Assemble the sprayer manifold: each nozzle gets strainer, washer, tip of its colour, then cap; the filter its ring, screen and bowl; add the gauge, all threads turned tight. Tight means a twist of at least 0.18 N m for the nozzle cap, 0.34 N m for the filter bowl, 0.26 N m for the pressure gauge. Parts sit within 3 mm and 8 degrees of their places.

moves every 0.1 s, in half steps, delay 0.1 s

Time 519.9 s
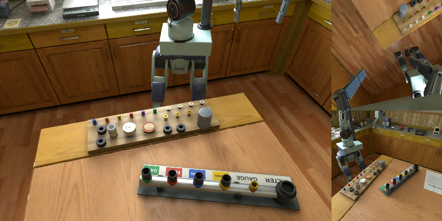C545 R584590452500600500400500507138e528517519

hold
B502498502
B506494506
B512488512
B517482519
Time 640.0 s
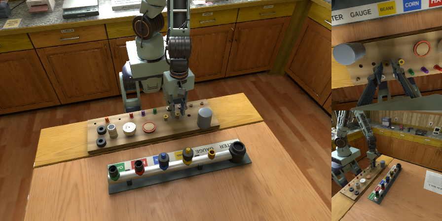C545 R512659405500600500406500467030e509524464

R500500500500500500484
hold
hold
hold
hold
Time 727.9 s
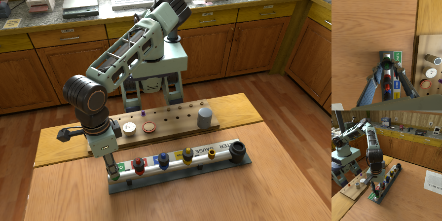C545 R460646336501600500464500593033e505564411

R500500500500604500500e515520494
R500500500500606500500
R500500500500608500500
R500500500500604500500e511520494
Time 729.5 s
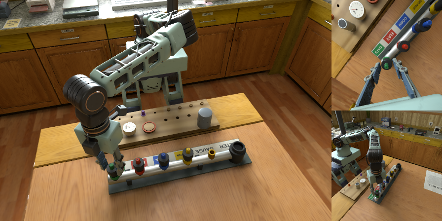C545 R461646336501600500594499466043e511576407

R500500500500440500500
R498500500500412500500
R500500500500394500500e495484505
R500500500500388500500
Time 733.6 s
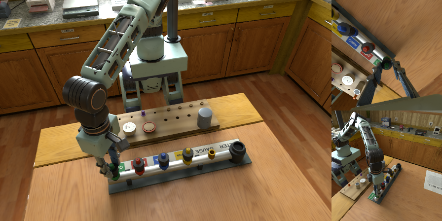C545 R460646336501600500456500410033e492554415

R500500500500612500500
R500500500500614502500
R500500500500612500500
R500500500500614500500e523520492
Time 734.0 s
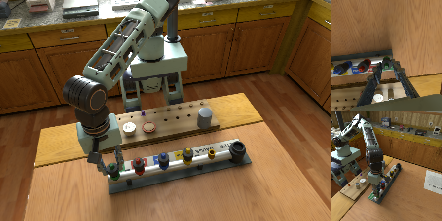C545 R461646336501600500404501474033e498557413

R500500498500616502500
R500500498500612500500
R500500500500612500500
R500500500500612502500e521522493
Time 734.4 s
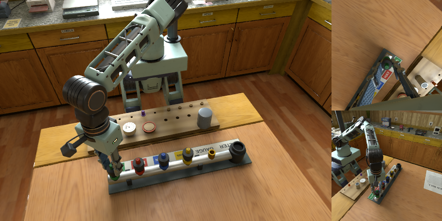C545 R461646336501600500418501557033e502561412

R500500500500612502500
R500500500500612502500
R498500500500612502500e517522493
R498500500500614500500
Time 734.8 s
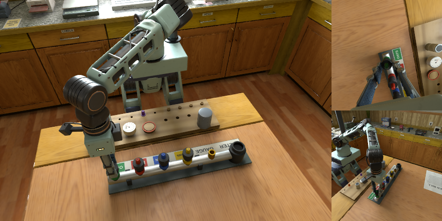C545 R461646336501600500490500599033e506565410

R498500500500612500500e515524492
R498500500500612502500
R500500500500610502500
R500500500500596500500
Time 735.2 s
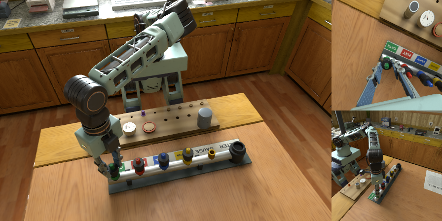C545 R461646336501600500568500573033e509570409

R500500500500580500500e507518495
R500500500500496500500
hold
hold
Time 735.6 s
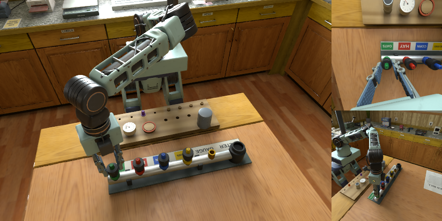C545 R461646336501600500585500552033e510572408

hold
hold
R500500500500518500500
R500500500500536500500
R498500500500538500500
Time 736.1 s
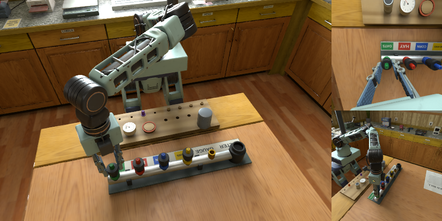C545 R461646336501600500589499545033e510572408

R500500500500530500500
R500500500500518500500
hold
hold
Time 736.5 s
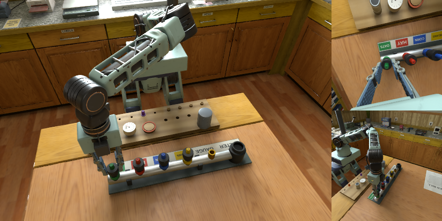C545 R461646336501600500596499529033e510572408

R498500502500504500510
hold
hold
hold
hold
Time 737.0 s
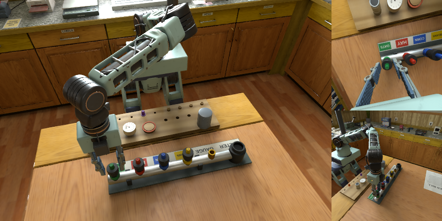C545 R460646336501600500596499528043e510572408

hold
R500480500
R502460500500498500500
R500452502500486500500
R503456508500468500523
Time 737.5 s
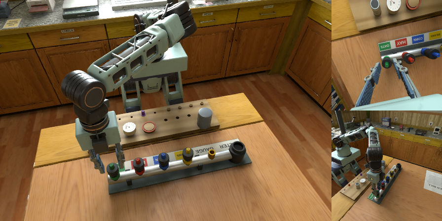C545 R461642336501600500596499528043e509570409

R515468534500436500500e524464527
R530478562500412500500e548450547
R542486587500410502500
R546492604500418502500
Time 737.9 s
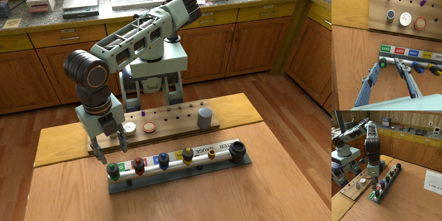C545 R464634344501600499574500567061e514562415

R550498614502420500500
R550502614502420500500e535430600
R547514608502410502500
R544528603502396502500
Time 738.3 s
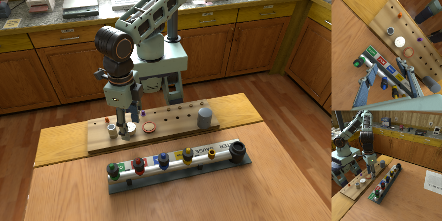C545 R474634368501600498520501598066e525545437

R538546587504390501500
R528560566504392501500e470462545
R521568543502400500500e470480513
R512570526502412500500
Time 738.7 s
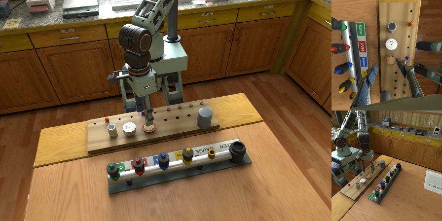C545 R482644387501600499443501582066e521532454

R504556512502438500500
R503540506500458500500
R500518502500478500500
R500504500
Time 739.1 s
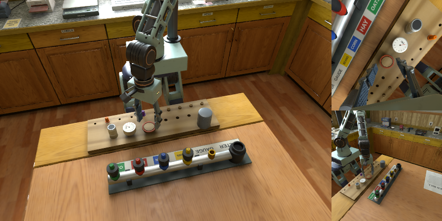C545 R484656391501600500410501544066e516532451

hold
hold
hold
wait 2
R500510502
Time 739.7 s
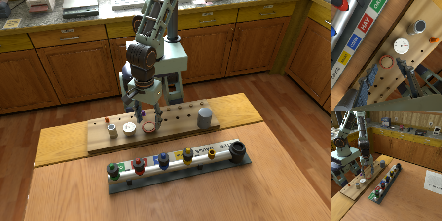C545 R484657391501600500409501541066e516532450

R498520502
R498524500
R498518500
R500510500
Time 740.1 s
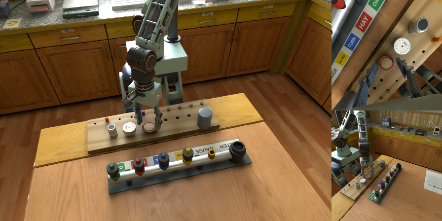C545 R484660391501600500409500541066e516533448

hold
hold
R500498500498500500486
hold
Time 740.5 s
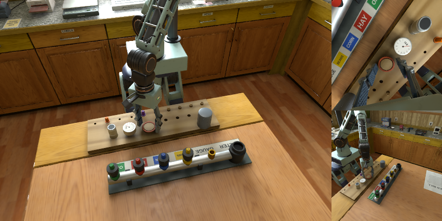C545 R484662391501600500409501541066e516534447

R500500500500500500500
hold
hold
hold
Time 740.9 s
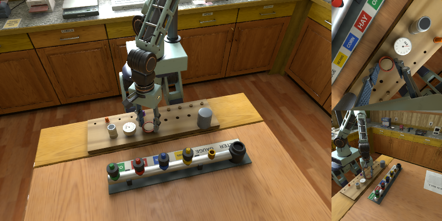C545 R484662391501600500409501541052e516533448

R502480500500496500500
R506456497500490500492
R521438491500478500500e494478539
R542434483500466500500e498480541
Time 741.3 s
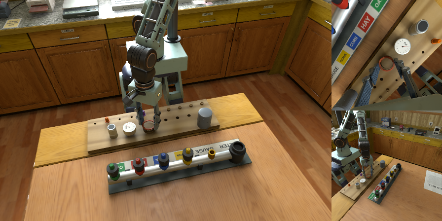C545 R484657391501600500407501538050e515531451

R565444474500462500500e505490530
R578462468502466500500e514502514
R587476462502470500500
R589488462500474500500
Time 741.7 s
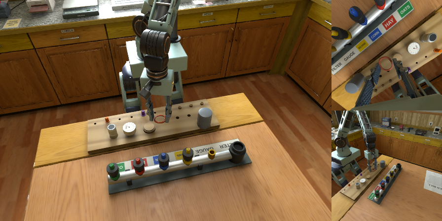C545 R497644386501600500401501513044e516529458

R590496464500476500500
R590498464500476500500
R589500462500476498500
R591500462500474498500
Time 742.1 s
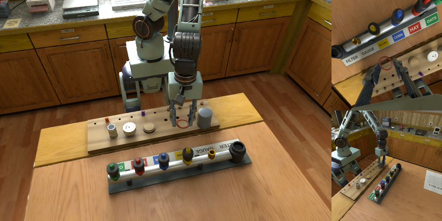C545 R517643378500600501400500493044e523533455

R591502462500476498500e537534478
R591502462498480498500
R591502462498482498500
R587504462500480498500
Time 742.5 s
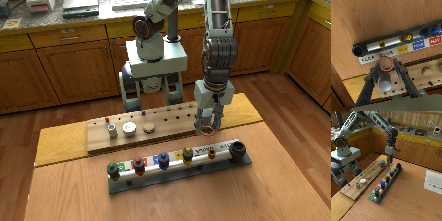C545 R537643369500600500403500476044e531541450

R583508463500476498500
R580512466500474498500
R561514475500472498500
R534516485498474498500
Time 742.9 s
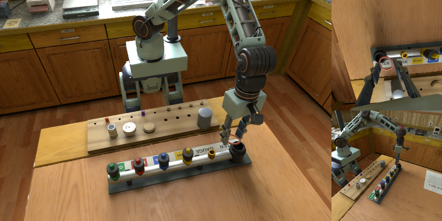C545 R556644362500600501409500459044e536550443

R513510494498484498500
hold
hold
hold
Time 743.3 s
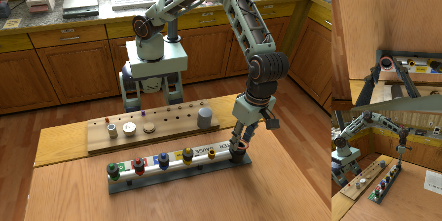C545 R561646360500600500415500447044e537553441

hold
hold
hold
R500508500
R500516500
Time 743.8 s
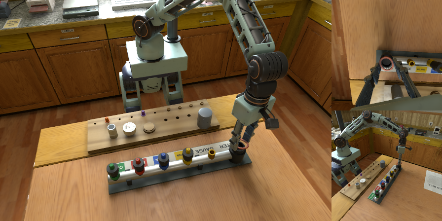C545 R561646360501600500415500448044e537553441

R500518500
R500514500500500500508e510510500
R500508500e508508501
hold
